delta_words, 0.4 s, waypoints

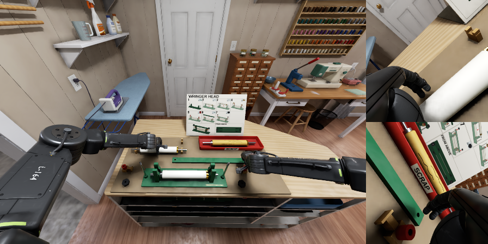R 340 591 349, 34 94 0, 1 0 100, 57, tips 12 4 104, 20 74 105, 5 74 105, -8 34 56, -18 33 50. L -150 619 475, 0 100 0, -1 0 -100, 60, tips 12 -2 105, 20 -76 106, 5 -73 105, -9 -34 55, -18 -33 50. Base. Camera 667, 0 65 76, 100 0 0

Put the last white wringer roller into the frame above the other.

R right 0 tipaway 0 open 1t500499500i500500500m500500500r500500499l501500499 L down 14 tipaway 0 close 11t500496500i500505500m500508500r500500500l501500499 B501499500
